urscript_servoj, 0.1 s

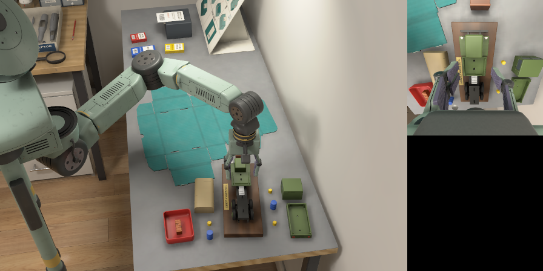R joints -27 101 81 100 78 97 44, 686 -206 92, -1 0 -100, 88 -47 -1, 68. Torso joints 600. Base. Camera 145 -1025 1183, 33 64 -69, 88 -47 -2
servoj([-0.4679, 1.7542, 1.4223, 1.7382, 1.3589, 1.6865, 0.7635])
rq_move(111)
set_torso([0.600])
set_base([0.000, 0.000, 0.0000])

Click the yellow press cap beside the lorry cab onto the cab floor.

servoj([-0.3960, 1.7889, 1.4098, 1.6037, 1.3397, 1.7229, 0.8161])
rq_move(192)
set_base([0.000, 0.000, -0.0001])
